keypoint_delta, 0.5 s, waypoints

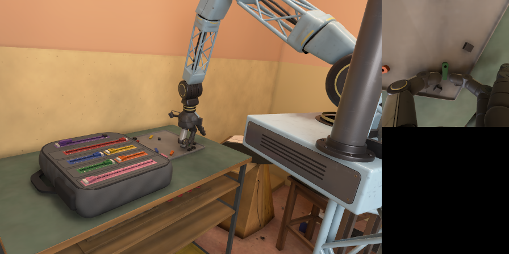R 28 454 1141, 5 99 13, 42 -14 90, 15, tips 0 -20 157, 30 123 159, 0 18 160, -30 124 157. Base. Camera 1184, 3 30 95, 100 -9 0

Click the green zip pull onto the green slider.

R500500500506498514494502486t500507500i500502498m500491500r500499500 B500500500
